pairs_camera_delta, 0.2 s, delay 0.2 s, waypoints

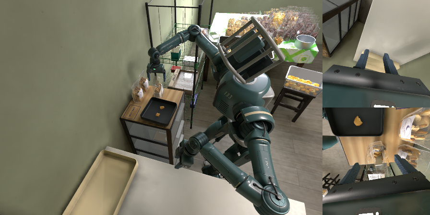R -31 -202 1294, 7 67 74, -98 -9 18, 100. L 78 262 870, -34 60 72, -7 75 -66, 42. Base. Camera 1874, -8 -67 -74

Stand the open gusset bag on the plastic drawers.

R: position x=+34 y=-30 z=+23 rotation rx=+0.2 ry=+0.4 rz=+0.1 | L: position x=-1 y=+0 z=+0 rotation rx=+0.1 ry=+0.1 rz=+0.1 | base forward=+8 left=-1 turn_left=+4.2
